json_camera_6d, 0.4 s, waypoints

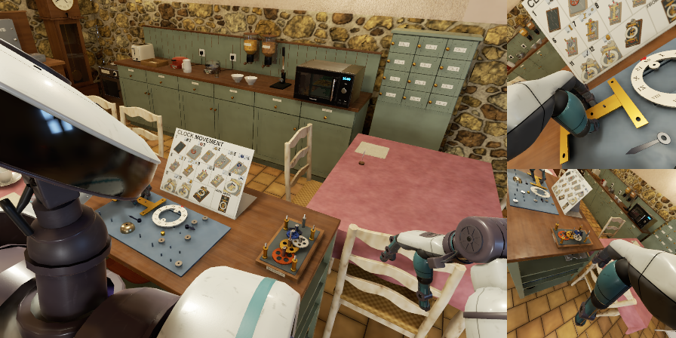R 364 261 743, -3 87 50, -21 -49 84, 119, tips 21 -14 152, 30 130 154, 6 130 155. L -499 128 1352, -4 87 50, -51 41 -75, 28, tips 22 -33 153, 33 -82 155, 8 -82 154. Base. Camera 837, 3 -86 -50
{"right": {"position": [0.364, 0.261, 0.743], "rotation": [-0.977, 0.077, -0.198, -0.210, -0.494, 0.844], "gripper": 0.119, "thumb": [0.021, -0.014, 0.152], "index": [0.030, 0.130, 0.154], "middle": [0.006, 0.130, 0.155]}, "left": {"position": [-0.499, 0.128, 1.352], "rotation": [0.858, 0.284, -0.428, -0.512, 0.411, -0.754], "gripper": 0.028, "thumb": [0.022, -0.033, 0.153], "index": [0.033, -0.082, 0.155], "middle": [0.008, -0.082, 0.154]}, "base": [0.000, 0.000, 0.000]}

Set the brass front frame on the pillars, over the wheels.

{"right": {"position": [0.364, 0.261, 0.743], "rotation": [-0.977, 0.078, -0.198, -0.210, -0.494, 0.844], "gripper": 0.119, "thumb": [0.021, -0.014, 0.152], "index": [0.030, 0.130, 0.154], "middle": [0.006, 0.130, 0.155]}, "left": {"position": [-0.467, 0.094, 1.317], "rotation": [0.819, 0.317, -0.479, -0.572, 0.387, -0.723], "gripper": 0.013, "thumb": [0.024, -0.060, 0.145], "index": [0.032, -0.067, 0.151], "middle": [0.009, -0.068, 0.149]}, "base": [0.000, 0.000, 0.000]}
